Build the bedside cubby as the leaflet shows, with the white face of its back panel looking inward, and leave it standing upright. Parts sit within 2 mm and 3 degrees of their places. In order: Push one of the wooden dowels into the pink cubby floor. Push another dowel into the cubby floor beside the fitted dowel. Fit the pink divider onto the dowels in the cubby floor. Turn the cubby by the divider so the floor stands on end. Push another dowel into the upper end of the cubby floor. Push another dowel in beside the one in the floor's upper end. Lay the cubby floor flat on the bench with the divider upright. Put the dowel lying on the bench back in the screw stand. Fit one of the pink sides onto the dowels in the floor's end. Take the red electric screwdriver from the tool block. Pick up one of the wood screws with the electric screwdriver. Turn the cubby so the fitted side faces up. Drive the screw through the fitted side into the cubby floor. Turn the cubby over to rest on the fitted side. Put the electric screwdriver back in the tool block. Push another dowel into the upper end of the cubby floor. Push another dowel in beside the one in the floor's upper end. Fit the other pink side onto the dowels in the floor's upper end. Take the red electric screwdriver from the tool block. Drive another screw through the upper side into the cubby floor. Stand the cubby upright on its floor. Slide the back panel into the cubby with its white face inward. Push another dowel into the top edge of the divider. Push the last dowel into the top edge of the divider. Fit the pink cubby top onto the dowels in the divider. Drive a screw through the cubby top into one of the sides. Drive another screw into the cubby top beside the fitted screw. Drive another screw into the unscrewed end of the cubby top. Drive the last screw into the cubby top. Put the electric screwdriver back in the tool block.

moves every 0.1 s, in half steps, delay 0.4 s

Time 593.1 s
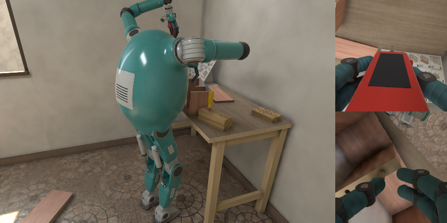C524 R534593579497600501408497540013t500485645i512515647m488515646e595539533 L510523667523595522455490589035t500526644i512474646m488474646e426494649

hold
Rt500504499
R497502500t500505499
R497510500t500506498
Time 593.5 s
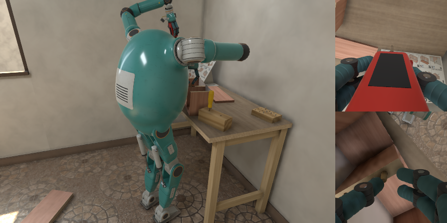C524 R535596579497600500408497540018t500480647i512515647m488515646e595541533 L511523667523595522455490589035t500526644i512474646m488474646e427494650

R496518499t500507498
R494520501t500507498 Li500540480
R494522501t500507498
R494524501t500507498
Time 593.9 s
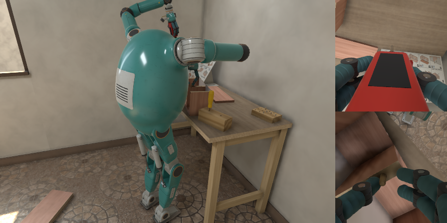C524 R535596579497600501408497540018t500480647i512515647m488515646e595541532 L510523667523595522455490589035t500526644i512474646m488474646e426494649

Rt500507499
Rt500505498i500497499m500498499
Rt500509497i500493498m500494498
R492516501t500514495i500489496m500490496
